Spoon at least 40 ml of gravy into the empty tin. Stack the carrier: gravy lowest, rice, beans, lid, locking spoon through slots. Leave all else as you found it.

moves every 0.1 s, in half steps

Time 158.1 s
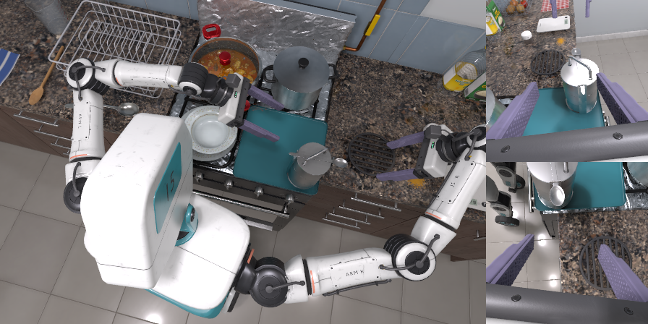C568 R609710332462591518544500590100e595677263 L531694355583553484482500402090e403678379

done
